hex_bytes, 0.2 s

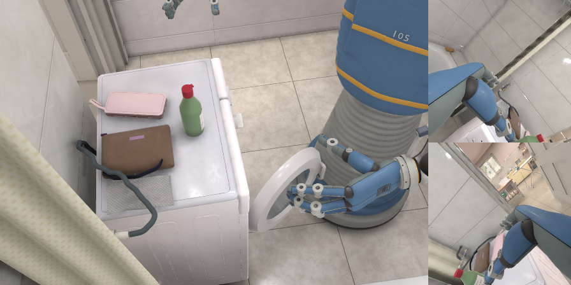R -148 997 1276, -22 29 -93, -97 7 25, 154, tips 26 -17 196, 37 167 199, 7 168 200, -22 168 194. L 192 989 590, -84 16 52, 53 -2 85, 154, tips 26 17 196, 37 -167 199, 7 -168 200, -22 -169 194. Camera 2214, -5 82 56, 100 7 0

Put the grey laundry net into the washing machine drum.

7FC7FD8008008008000008008008007F38008008007DA8008008008007F98017FB800800800000800800800800800800800800800800800800
